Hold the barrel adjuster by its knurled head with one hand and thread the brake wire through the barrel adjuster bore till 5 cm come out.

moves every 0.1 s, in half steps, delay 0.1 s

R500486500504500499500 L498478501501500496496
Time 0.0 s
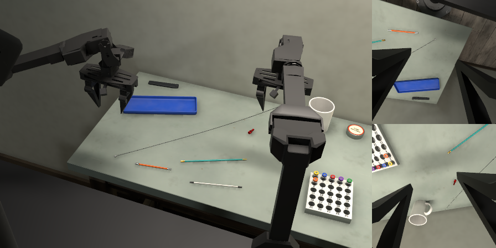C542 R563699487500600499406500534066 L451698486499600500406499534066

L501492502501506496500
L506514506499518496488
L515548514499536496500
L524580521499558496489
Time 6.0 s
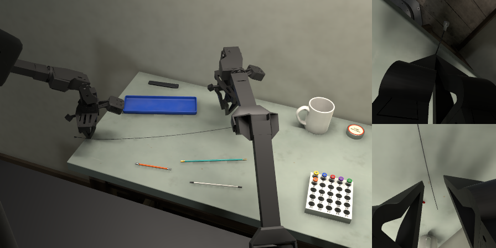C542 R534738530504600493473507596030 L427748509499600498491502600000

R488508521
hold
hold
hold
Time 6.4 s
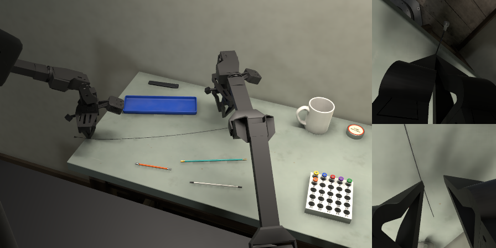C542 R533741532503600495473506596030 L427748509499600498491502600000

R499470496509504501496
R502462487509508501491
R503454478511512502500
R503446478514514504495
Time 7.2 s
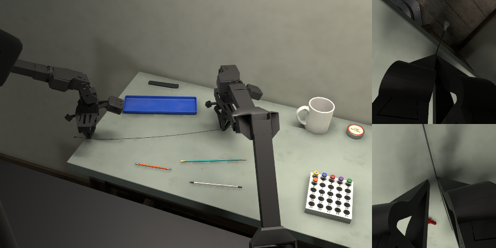C542 R533746526503600494481506598013 L427748509499600498491502600000

R501472508
R500468513511500501488 L506468504503500490520
hold
hold
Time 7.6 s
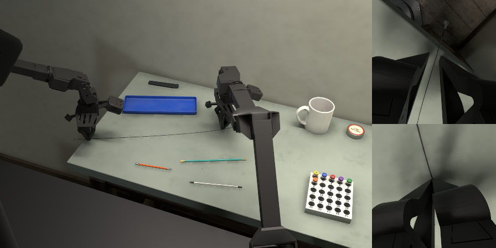C542 R533748525503600494481506598000 L427748509499600498491502600020

hold
R500460513
hold
hold
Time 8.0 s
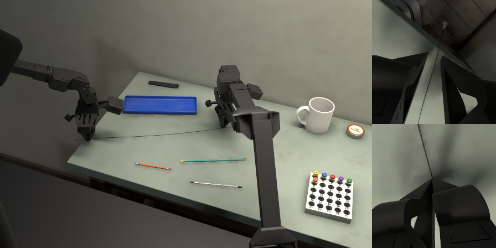C542 R533748526503600494481506598000 L426748509499600498491502600020

hold
hold
hold
hold
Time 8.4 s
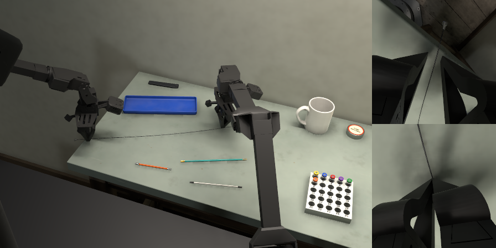C542 R533748526503600494481506598000 L426748509499600498491502600020

hold
hold
hold
hold
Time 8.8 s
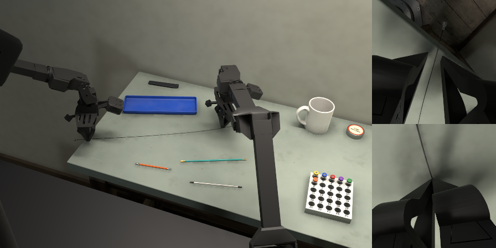C542 R533748526503600494481506598000 L426748509499600498491502600020

hold
hold
R493442511511500501500 L516452503503492490500
R487426511513500502500 L522436503502484489500
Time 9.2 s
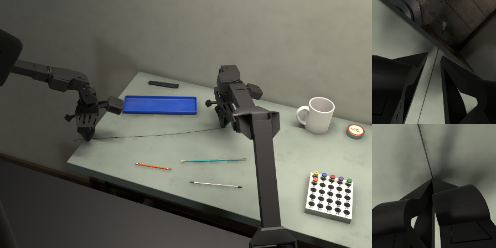C542 R533748526503600494481506598000 L426748509499600498491502600020

R479410507 L533412504502468487500
R472398505515500501500 L539398504502452487500
R465396501520502502500 L549408507499432485500
R455404498524504502500 L556428508495416485500
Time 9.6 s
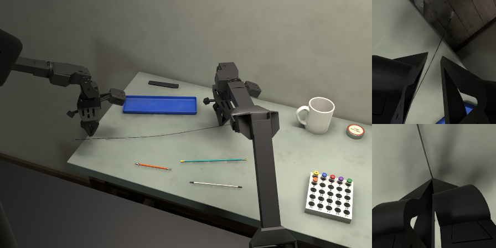C542 R531743525503600495481505598000 L430741510501600497467503594020

R447416493530506502500 L567442511490400478500
R437428490535506503500 L577454514487390473500
R432434487539508504500 L581466515481386470500
R430434486539508504500 L584470516477384470500
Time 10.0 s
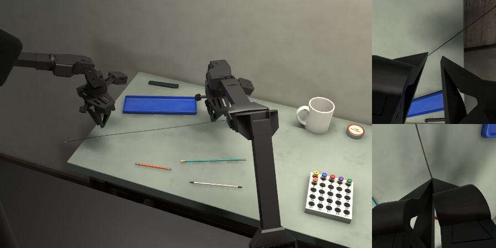C542 R522739523502600507486494599000 L440734511514599496421514560020

R430436486542508505500 L583468514473386471500
R427436485542508505500 L583468514468386473500
R427436485542508507500 L583468514463388472500
R425436483541506507500 L583468514457388472500
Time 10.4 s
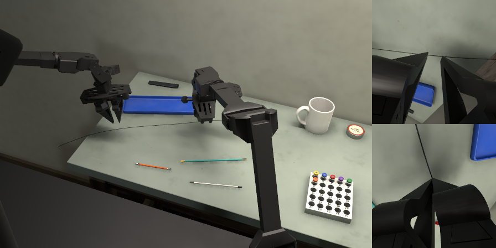C542 R512737519502597523492477597000 L452731513531595494405531497020

R427438485541506507500 L583466514453390474500
R432438485539506508500 L583466514449392473500
R443442488532504508500 L581464515445396474500
R457444491527502506500 L581464515440396474500
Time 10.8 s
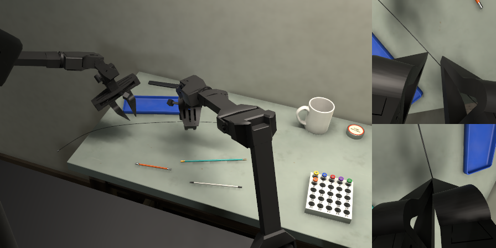C542 R502734517501593538497462593000 L463728514546588492430531435020

R472448497 L581462515435398476500
L582462512430402475500
L581464508431410477500
R497454503510500505500 L578470507436422480500
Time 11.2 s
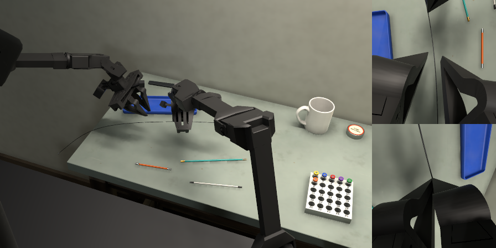C542 R499734516501591542497458591000 L475725516560579491480504402020

R497454503 L571482503452442483500
L565494499468462486500
L558506497
L552512497
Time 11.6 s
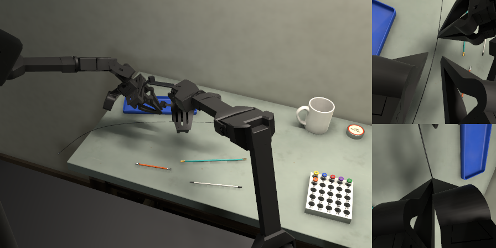C542 R499734516501591542497458591000 L484726516568573491506483402020

L543510496
L533502497
L523494499
hold
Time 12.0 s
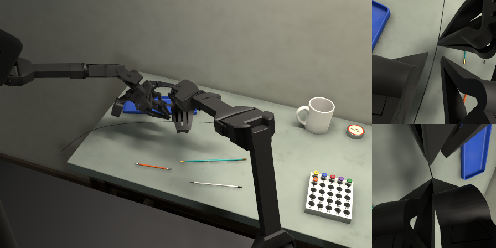C542 R499734516501591542497458591000 L489730516568573491507481402020

hold
hold
hold
hold
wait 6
